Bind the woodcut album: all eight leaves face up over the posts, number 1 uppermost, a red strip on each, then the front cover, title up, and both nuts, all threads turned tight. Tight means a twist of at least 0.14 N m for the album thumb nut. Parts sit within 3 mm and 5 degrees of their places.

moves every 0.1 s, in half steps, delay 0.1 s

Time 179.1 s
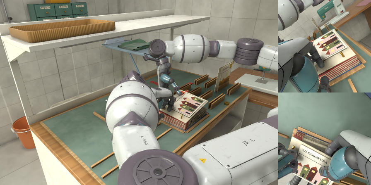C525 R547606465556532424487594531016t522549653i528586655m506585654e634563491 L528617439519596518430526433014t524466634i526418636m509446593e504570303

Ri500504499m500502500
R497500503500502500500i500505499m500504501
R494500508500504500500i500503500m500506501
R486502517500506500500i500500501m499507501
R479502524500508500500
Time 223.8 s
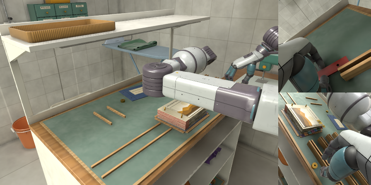C525 R624601475501600499404501528021t521548653i530590655m506589655e758553506 L575629539498600501568502427009t524463633i526422635m508446592e518572431

Li500503499m500500496
Lm500500496
Lm500500496
L500500500m500500496
L500496500
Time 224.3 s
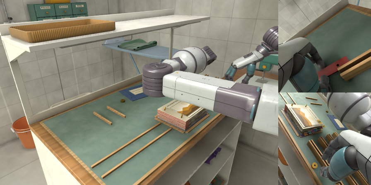C525 R624601475501600499404501528021t521548653i530590655m506589655e758553506 L575629539498600501568502427008t524463633i526422635m509446586e518572431

L500488500m500500497
L500478500i500504499m500499497
L500464500e501474502
L500452497
L498446489500506500500
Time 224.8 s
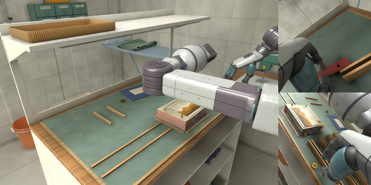C525 R624601475501600499404501528021t521548653i530590655m506589655e758553506 L575625539498600501568502427009t524463633i526423635m509445581e518570431

L492448475500512500500
L482460458499520498500
L474470440500526497500e452486427
L471482427500532497500
L469486419500536497500
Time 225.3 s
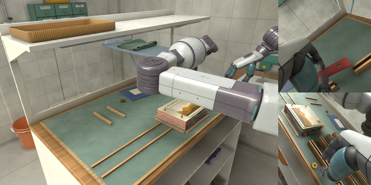C525 R624601475501600499404501528021t521548653i530590655m506589655e758553506 L572613530498600501558502418009t524463633i526423635m509445581e511565421

L469492416499538498500
L467492417499538498500
L467494417497538497500
L467492417499538496500e463504381
L467492417499538496500
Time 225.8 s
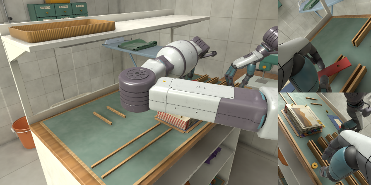C525 R624601475501600499404501528021t521548653i530590655m506589655e758553506 L563610506500600501524501403009t524463633i526423635m509445581e496567387

L467492417497538497500
L467494417497538497500
L467494417499538496500
L467494417499538496500
L467494417499538498500
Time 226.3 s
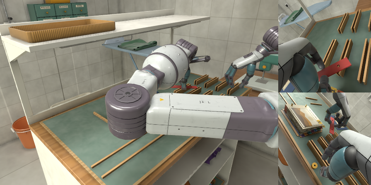C525 R624601475501600499404501528021t521548653i530590655m506589655e758554506 L556608487502600501493501400009t524463633i526423635m509445581e492569363

L467494417499538498500
L467494417497538497500
L467494417497538497500
L467494417497538497500
L467494417497538497500
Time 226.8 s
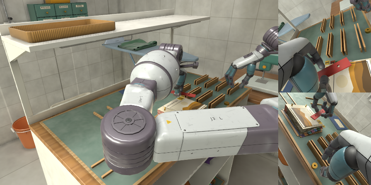C525 R624601475501600499404501528021t521548653i530590655m506589655e758554506 L548606465503600500459501409009t524463633i526423635m509445581e493570337

L469494419497536497500
L471498424497534497500
L473504433497532497500
L478512450497524497500
L485518468496516498500
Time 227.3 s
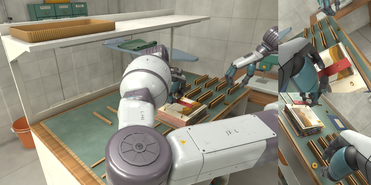C525 R624601475501600499404501528021t521548653i530590655m506589655e758553506 L540605443505600499431503428009t524463633i526423635m509445581e498571317

L493520483497508500500
L498516494
L500508500
hold
hold
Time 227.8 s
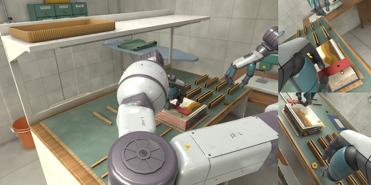C525 R624601475501600499404501528021t521548653i530590655m506589655e758553506 L538609440505600498427502431009t524463633i526423635m509445581e499571316

hold
L499502498
L497504497
L493508495499498498500
L493512495499496498500
L493514495
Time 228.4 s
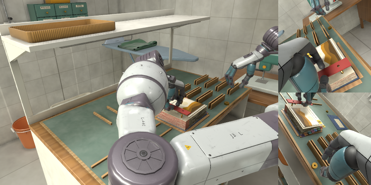C525 R624601475501600499404501528021t521548653i530590655m506589655e758553506 L538610439506600497428502431009t524463633i526423635m509445581e499571315

L495514497500498500500
L496512498
L499510498
L500508500
L500506500
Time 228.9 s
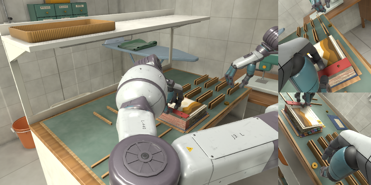C525 R624601475501600499404501528021t521548653i530590655m506589655e758553506 L536613438506600497429502429009t524463633i526423635m509445581e500571313

hold
hold
hold
L500502500
L500504500
L500506500
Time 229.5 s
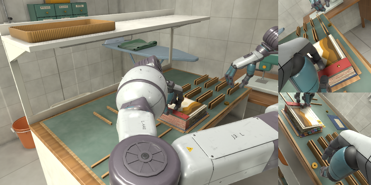C525 R624601475501600499404501528021t521548653i530590655m506589655e758553506 L536614438506600497429502429009t524463633i526423635m509445581e500571313

L501508502
L501508502499500498500
hold
L500502500
hold
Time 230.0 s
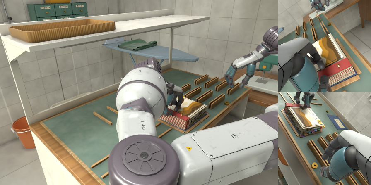C525 R624601475501600499404501528021t521548653i530590655m506589655e758553506 L537616438507600497429502429009t524464633i526423635m509445581e500571313

hold
Li500502499
Lt500499500i500501500
Lt500501500i500499500
hold
Lt500502500i500498500
Lt500502500
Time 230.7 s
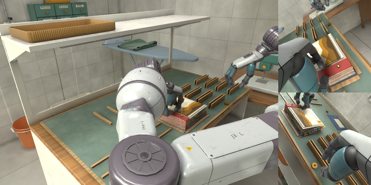C525 R624601475501600499404501528021t521548653i530590655m506589655e758553506 L537616438507600497429502429011t524465633i526421635m509445581e500571313

Lt500503500i499497500
Lt500501500i499497500
Lt500501500i499497500
hold
Li500498500
hold
L500500500
L500496500
L500488500
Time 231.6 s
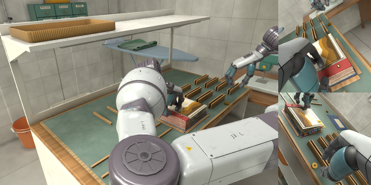C525 R624601475501600499404501528021t521548653i530590655m506589655e758553506 L537616438507600497429502429015t524466633i526417635m509445581e500571313

L500472500m500501504
L500456500m500500507
L500442500m500500508
L500438500m500500507
L500450500t500499500m500500505
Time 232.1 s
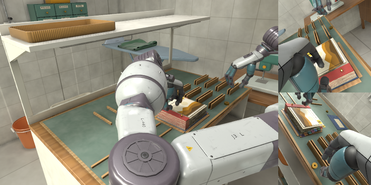C525 R624601475501600499404501528021t521548653i530590655m506589655e758553506 L537607438507600497429502429015t524467633i526417635m509446587e499570314

L500466500
L500484500
Lm500500501
hold
hold
B500501500
